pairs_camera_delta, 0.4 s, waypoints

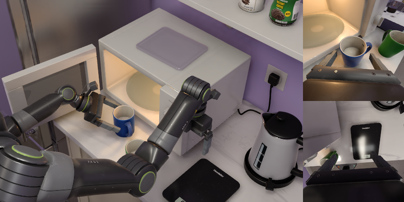R 122 122 1346, -1 73 68, 71 49 -51, 110. L -125 62 1580, 84 40 37, -1 69 -73, 103. Camera 1199, 1 -73 -69

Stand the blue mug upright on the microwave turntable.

R: position x=+0 y=+0 z=+0 rotation rx=+0.1 ry=+0.0 rz=+0.0 | L: position x=+26 y=+9 z=+11 rotation rx=-0.1 ry=+1.5 rz=+1.1
